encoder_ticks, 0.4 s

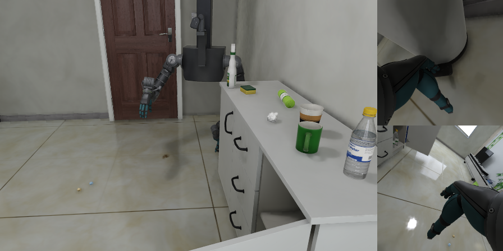R joints 20 30 -7 112 26 -89 17, 560 -301 607, 0 0 -100, 100 0 0, 96, tips 15 -12 123, 21 106 124, 4 106 125, -13 107 122. L joints -1 22 -86 67 25 -57 -129, 8 142 85, 24 -9 -97, 91 -32 25, 96, tips 15 12 123, 21 -106 124, 4 -106 125, -13 -107 122. Torso joints 8. Base. Camera 2304 369 1281, -90 -20 -38, -21 98 -1
2272,2386,1964,3324,2339,1035,2241,96,15,-12,123,21,106,124,4,106,125,-13,107,122,2036,2297,1066,2814,2335,1401,578,96,15,12,123,21,-106,124,4,-106,125,-13,-107,122,8,0,0,2048

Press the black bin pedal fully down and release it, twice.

2272,2387,1964,3324,2339,1035,2240,96,15,-12,123,21,106,124,4,106,125,-13,107,122,2037,2274,1066,2765,2342,1424,564,96,15,12,123,21,-106,124,3,-107,125,-13,-107,122,8,0,0,2048
